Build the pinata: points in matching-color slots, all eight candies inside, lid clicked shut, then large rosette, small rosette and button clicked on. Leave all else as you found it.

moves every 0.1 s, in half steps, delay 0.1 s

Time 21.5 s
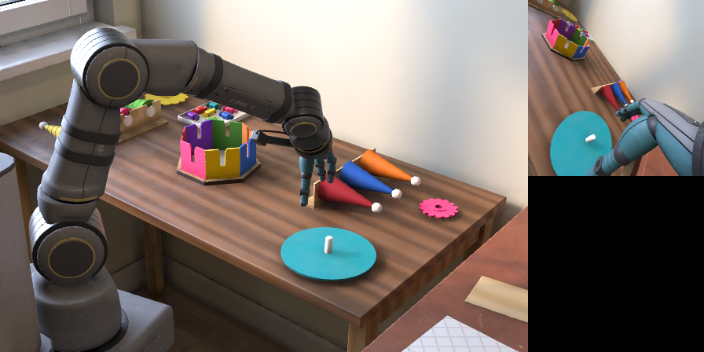C528 R526668561500600500544500590081t513490603i518589604m503590605e452592505

hold
E490510
E464536
E431568
E405595
E397602
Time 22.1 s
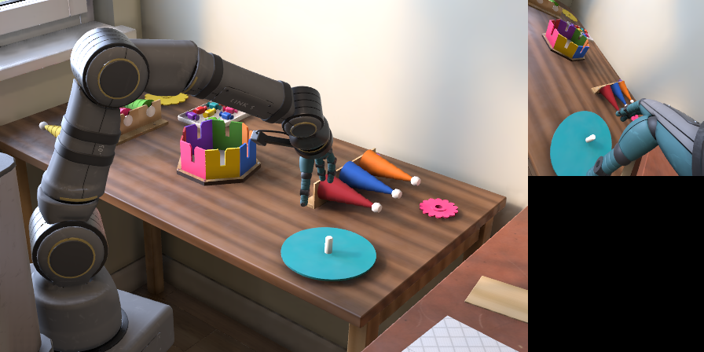C528 R526668561500600500544500590081t513490603i518589604m503590605e452592505

E413587
E444555
hold
hold
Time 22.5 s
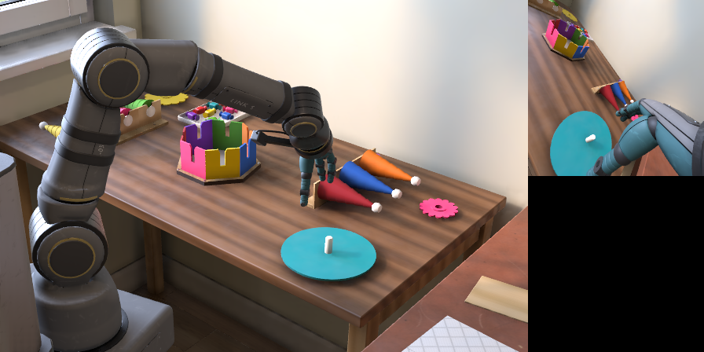C528 R526668561500600500544500590081t513490603i518589604m503590605e452592505

hold
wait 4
R500498500
Re496508498
Re493516498
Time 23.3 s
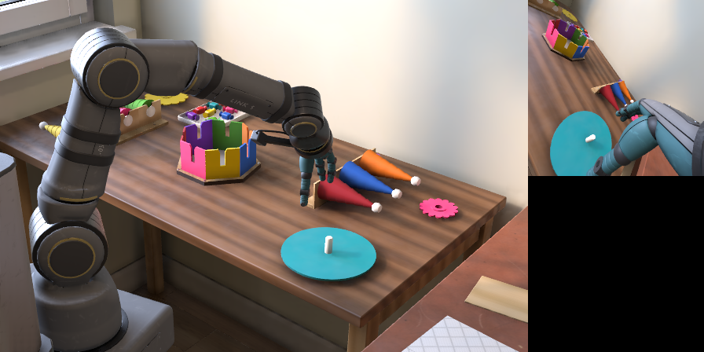C528 R526668561500600500544500590081t513490603i518589604m503590605e452592505

Re492526499
Re490530497
R501498502e489536499
Re488540497
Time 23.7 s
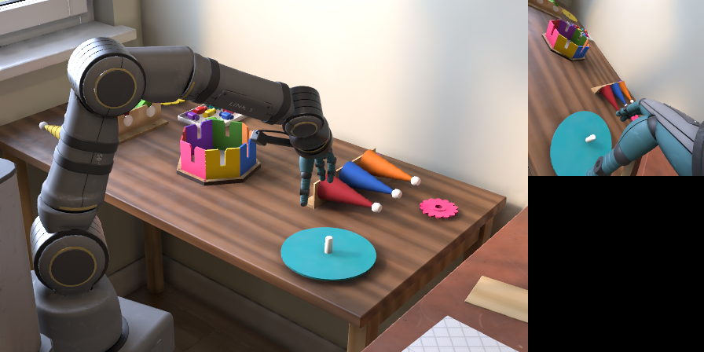C528 R526668561500600500544500590081t513490603i518589604m503590605e450596505

Re488546497
Re489550496
Re489552496
Re490552497
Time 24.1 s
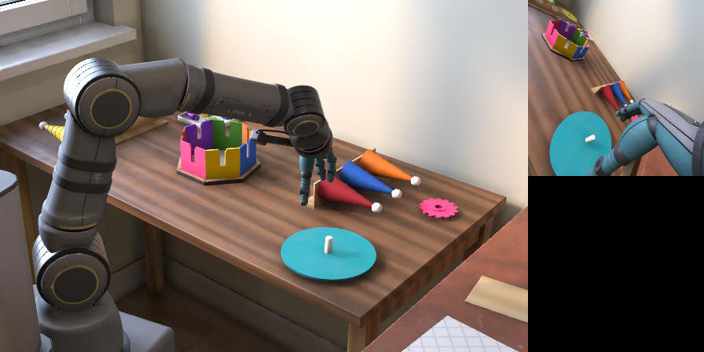C528 R526668562500600500544500590081t513490603i518589604m503590605e448603505

Re490552497
Re493552498
Re494552499
R500500500e496552498
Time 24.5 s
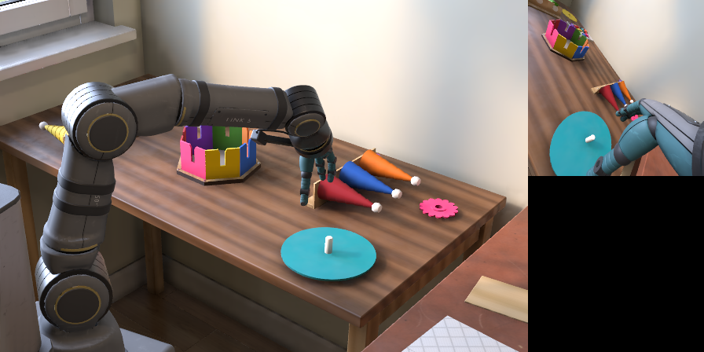C528 R526668561500600500544500590081t513490603i518589604m503590605e447611504

Re497552500
Re499546498
Re500540500
R501502502e500530500
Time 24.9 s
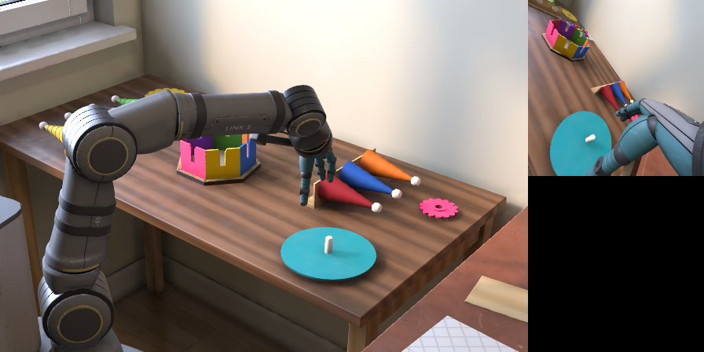C528 R526668561500600500544500590081t513490603i518589604m503590605e446620504

Re501522502
hold
hold
R500500500
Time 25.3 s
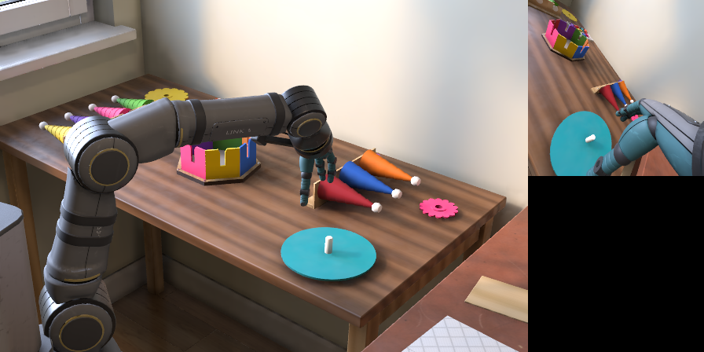C528 R526668561500600500544500590081t513490603i518589604m503590605e446624504

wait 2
B501501500
B504505498
B510513494
B517521490
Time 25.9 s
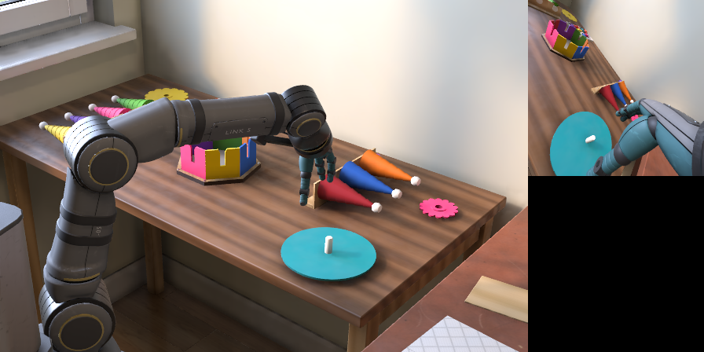C528 R526668562500600500544500590081t513490603i518589604m503590605e446624505

B524528487
B530535484
B535541481
B539546478
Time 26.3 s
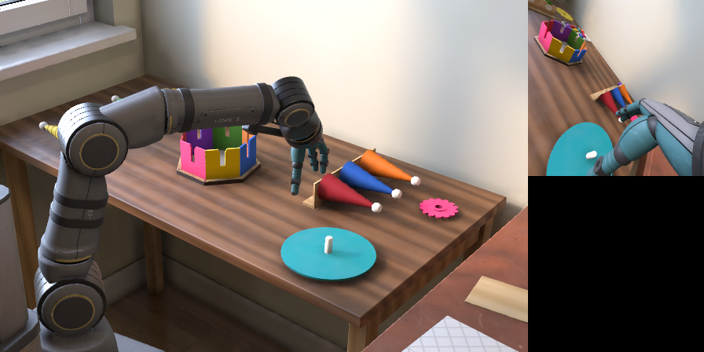C528 R523668571500600500547500588081t513490603i518589604m503590605e441624516

B543550476
B546554475
B548556474
B549557473
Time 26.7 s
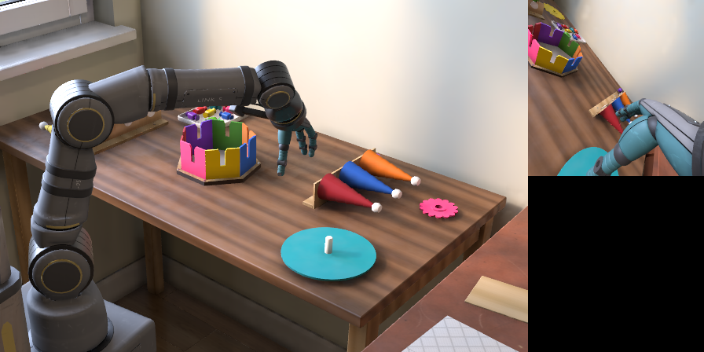C528 R518668588500600500552500585081t513490603i518589604m503590605e433624539

B549556473
B547555474
B545553475
B542550477
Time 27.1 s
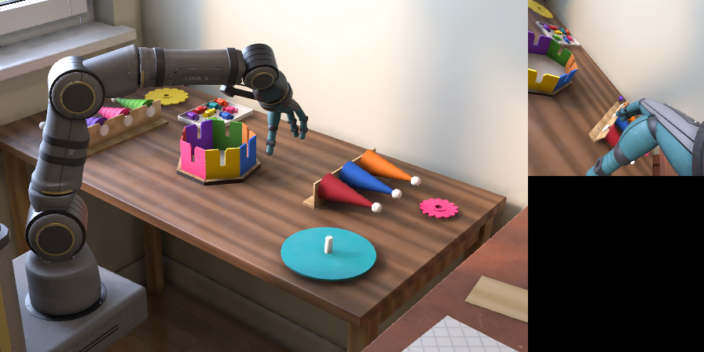C528 R514668611500600500559500580081t513490603i518589604m503590605e426624566

B538545479
B533539482
B528533485
B522526488
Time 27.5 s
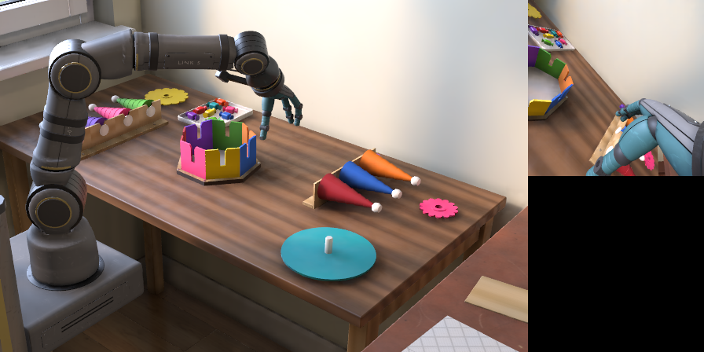C528 R511668627500600500564500577081t513490603i518589604m503590605e421624588

B516519491
B509511495
hold
hold
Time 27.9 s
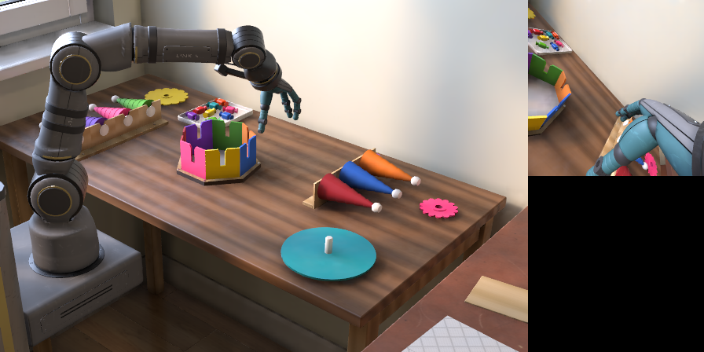C528 R511668634500600500565500576081t513490603i518589604m503590605e419624598

hold
hold
hold
R499500504
R492504517498500503500
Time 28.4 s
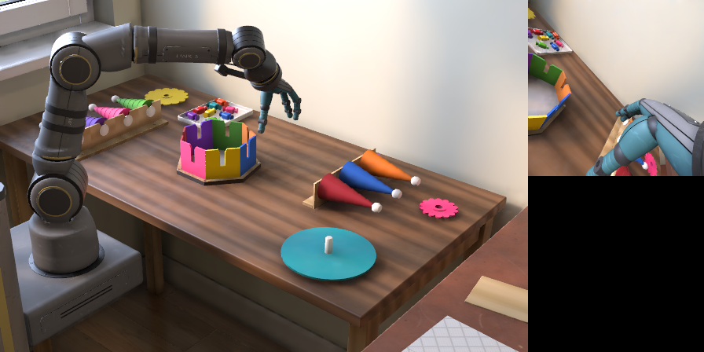C528 R511668633500600500565500576081t513490603i518589604m503590605e419624598

R480508535498500506500
R468514558496500512500
R451520581495500514500
R435524599491500516500
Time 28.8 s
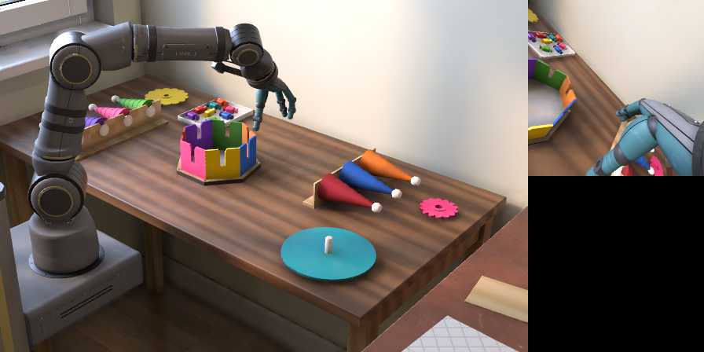C528 R507669639496600499565504576081t513490603i518589604m503590605e419624599

R417528615488500516500
R399530625485500516500
R382532631483502515500
R366532632483502512500
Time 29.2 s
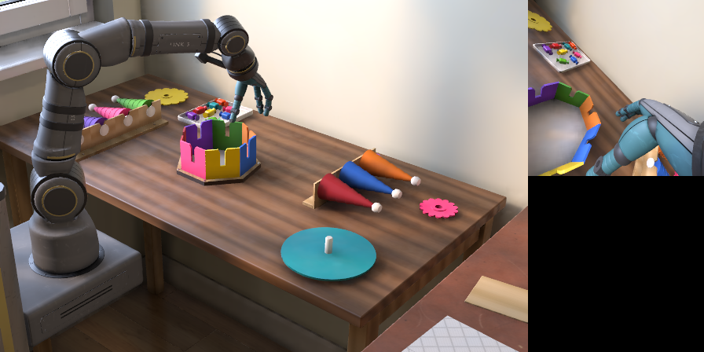C528 R494674657487599492565515575081t513490603i518589604m503590605e417623601

R351530628485504506500
R339528621487504500500
R331524612489504494500
R325520600493502492500
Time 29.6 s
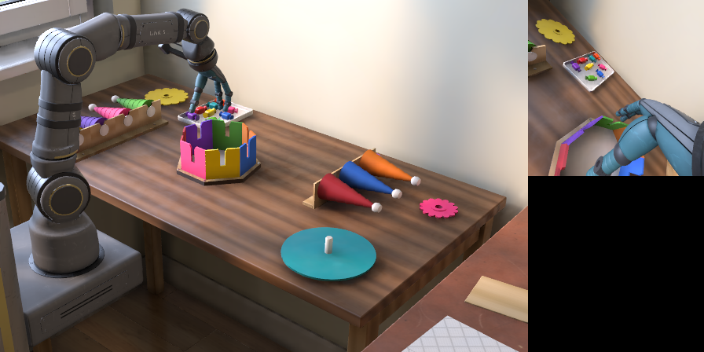C528 R469679678484597483566523572081t513490603i518589604m503590605e413623604

R325516587499502489500
R324512575505502486500
R329510563509500484500
R334506549514498485500
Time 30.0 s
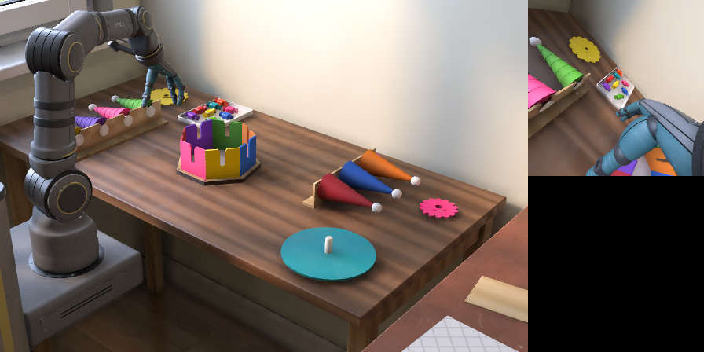C528 R445682691489598482568521571081t513490603i518589604m503590605e409623605

R345502538517496488500
R359500526519496492500
R377498519519496495500
R396498511518494496500e493500492
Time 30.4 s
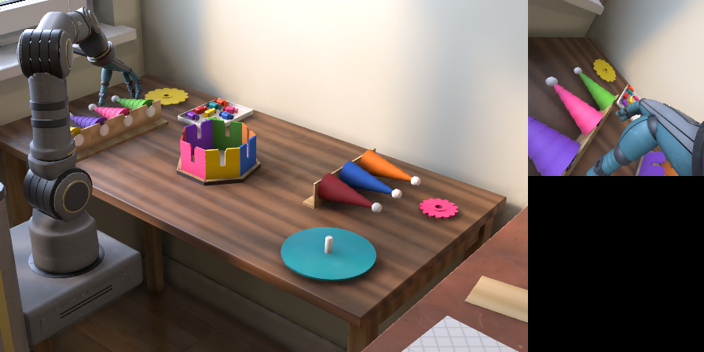C528 R419683698498599490568509573081t513490603i518589604m503590605e404623604

R417496507515496497500e498500493
R439496504511496499500
R453498502508496499500
hold
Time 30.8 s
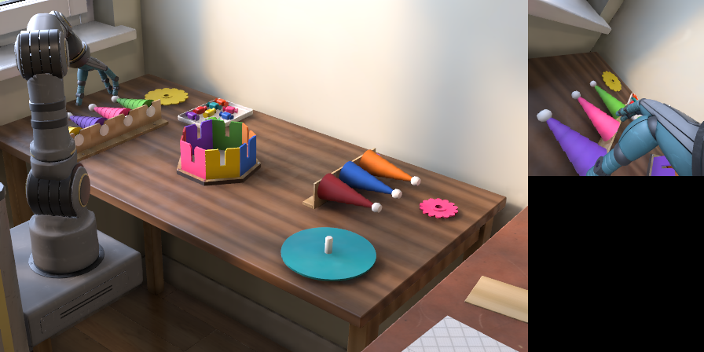C528 R405682700500600498567502575081t513490603i518589604m503590605e403623603

hold
hold
hold
R501506498t500501501i500499501m500498500
R502514497t500507501i500493501m500493500
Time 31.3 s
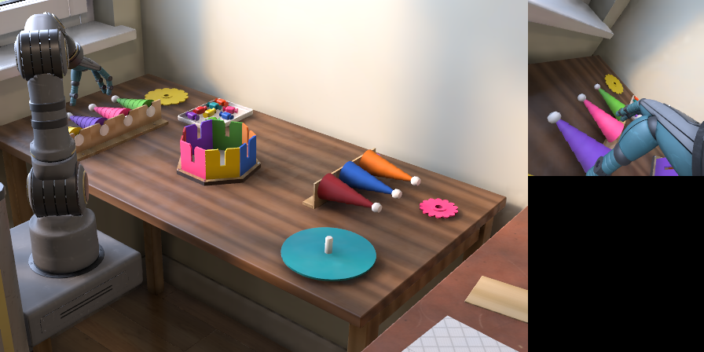C528 R401682701500600500566500575081t513490603i518589604m503590605e403623603

R501520496t500511501i500488501m500488500
R502524494t500513501i500490500m500488500
R502526494t500505500i500494499m500495500
R502528494t500505500i500500499m500495500
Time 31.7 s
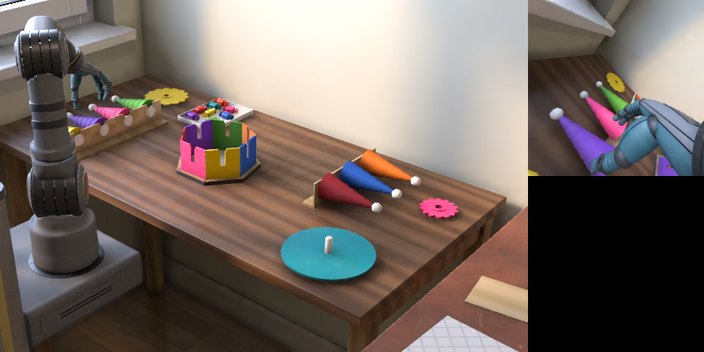C528 R401686700500600500566500575063t513502605i518576606m503577605e403623603

R502528494t500501500m500499500
R501528496t500507500i500497500m500497500
R501528496t500501500i500498500
R501528496t500505500i500497500m500498500
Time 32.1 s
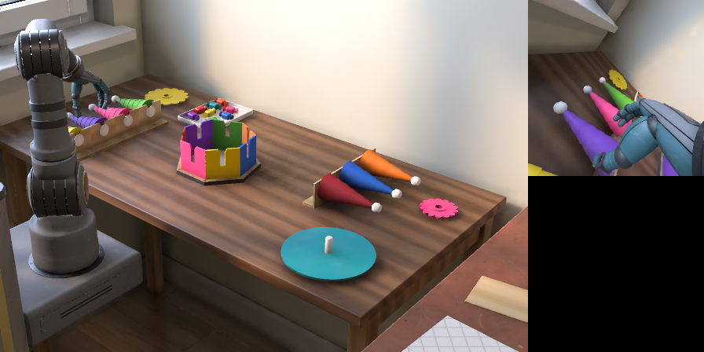C528 R401690699500600500566500576056t513506605i518575605m504575605e403623603

R502530497t500499500i500499500
R502536497t500502500i500498500m500497500
R502538497500500503500t500504500i500496500m500495500
R501538498i500496500m500495500
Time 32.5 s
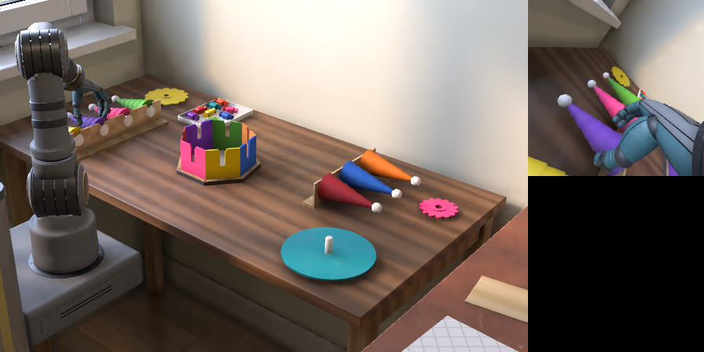C528 R401695699500600500566500575054t513507605i518573605m504573605e403623604

R501526498t500504500i500496500m500495500
Rt500504500i500495500m500495500
Rt500504500i500495500m500495500
Rt500504500i500495500m500499500
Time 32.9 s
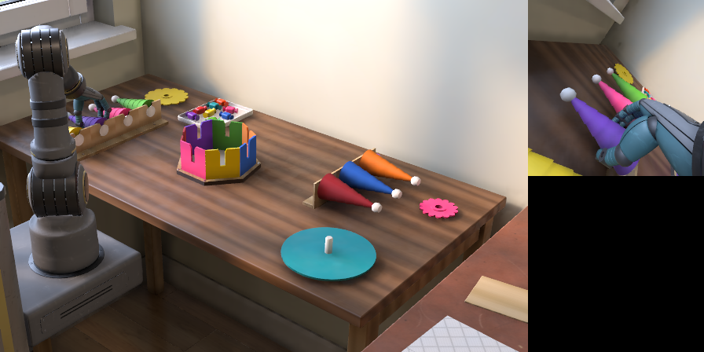C528 R401700698499600500566500575043t513512605i518568605m504567605e403623606

Rt500499500i500495500
Ri500495500
Rt500504499i500498499m500498499
Rt500513498i500493499m500495499
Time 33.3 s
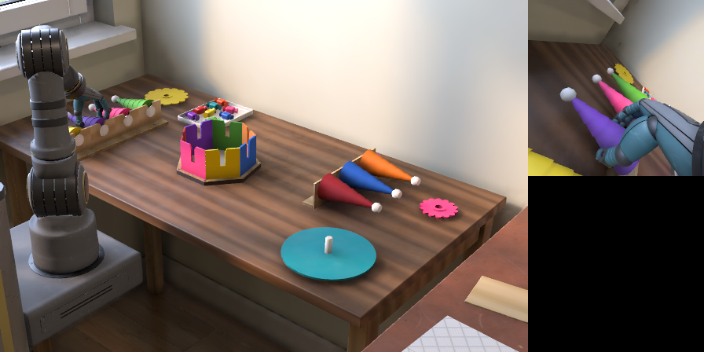C528 R401700698499600500566500576041t513512605i518563606m504567606e403623606

Rt501520496i500489497m500493498
Rt501520496i500487497m500492498
Rt501520496i499486497m500491499
Rm500492498
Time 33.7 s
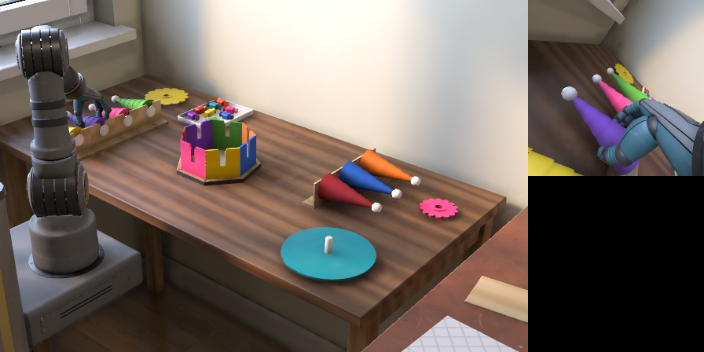C528 R401700698499600500566500576036t513515604i518562605m504565605e403623606

hold
Rm500492498
hold
R503496500
R503484500
R503466500
R501434498
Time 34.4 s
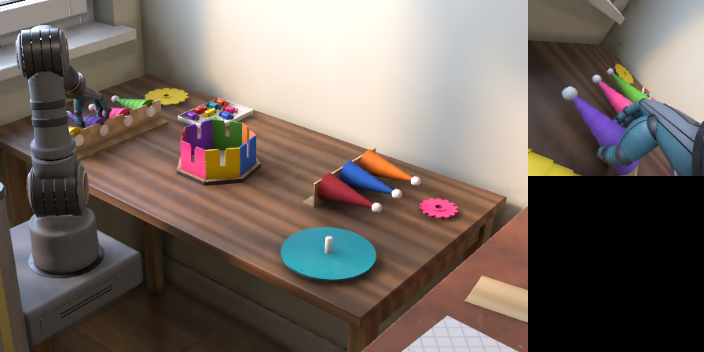C528 R401700699499600500565500576035t513515604i517561605m503565605e403623606

R504406498
R518388496500500500500
R539398492496504502500t501517495i500489497m500492499
R579432490494508505500t501509497i500494498m500494499
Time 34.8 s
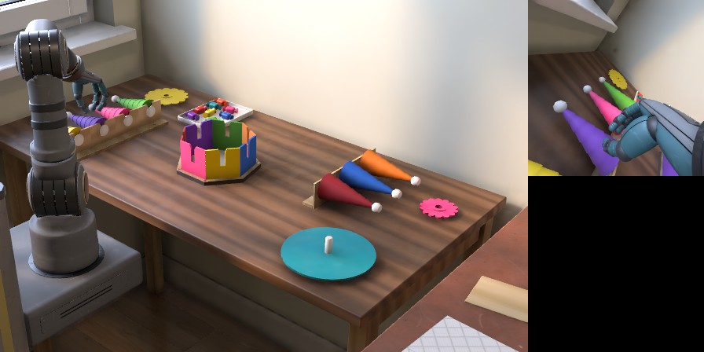C528 R401689698499600500566500576016t514527603i517552603m504559604e403622602

R612462485491512508500t499489504i501507503m500502502
R599484485492510507500t498491505i501504504m500499502
Rt498494504m500498502
Rt499501501i500497500
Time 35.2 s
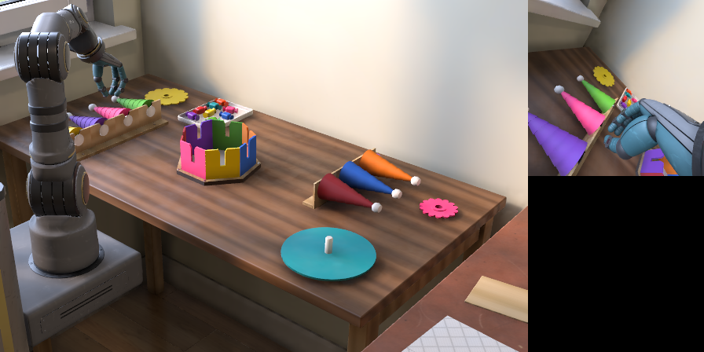C528 R414678696496600497569505573009t514532602i517550604m503556604e405622599

R506500499t500505500i500494500m500495500
Rt500505500i500494500m500494500
R500500500t500496500i500504500m500501500
R486502502501498498500t500489500i500512500m500509500
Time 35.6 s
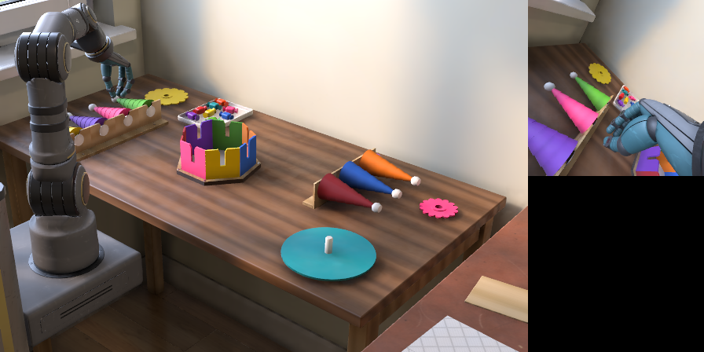C528 R418678696495600495570507571005t513531604i518547606m504550606e405622599

R466508504502496497500t500483500i500516500m500515500
R436520511505494496500t500481500i500518500m500516500
R413530514508490493500t500483500i500516500m500515500
R415540513m500511500
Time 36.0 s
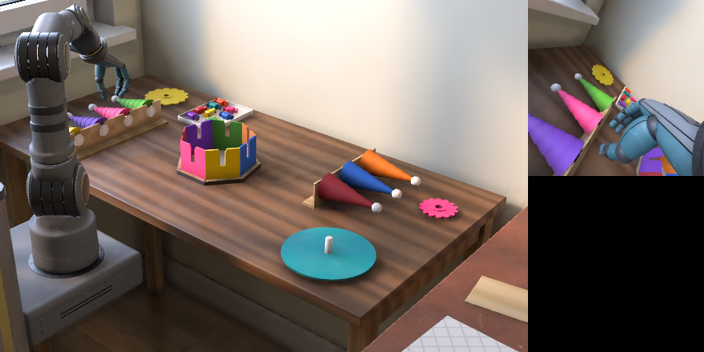C528 R414679696497600496569505572034t513517605i518562606m503563606e404622599

R436542509505492496500
R464534505504496498500
R485522503
hold
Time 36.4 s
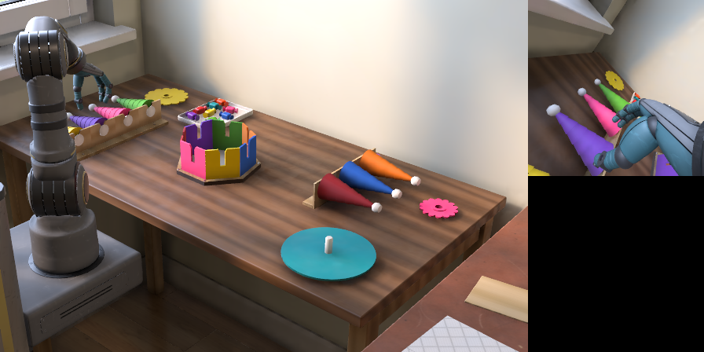C528 R402685698500600500566500576055t513506605i518573606m503574606e403622602

hold
hold
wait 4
R504498498
hold
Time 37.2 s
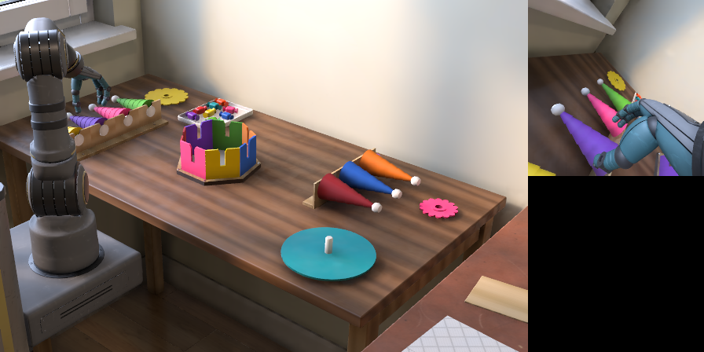C528 R402687699500600500565500576056t513505605i518573606m503574606e403623602

hold
hold
hold
R503512500
R503528500
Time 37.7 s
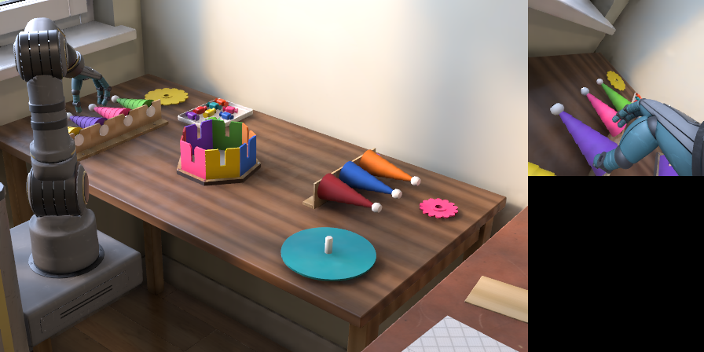C528 R402687698500600500565500576056t513505605i518573606m503574606e403622602

R501550498
R501562498t500503500i500499500m500497500
R501562498t500505500i500497500m500495500
R503552500m500495500
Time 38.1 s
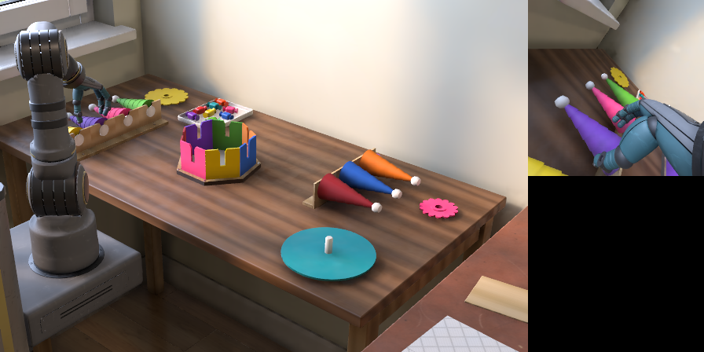C528 R402694698500600500565500576054t513506605i518572606m503572606e403623603

R503532500t500504500i500497500m500495500
Rt500504500i500497500m500494500
Rt500504500i500496500m500494500
Rt500504500i500496500m500499500
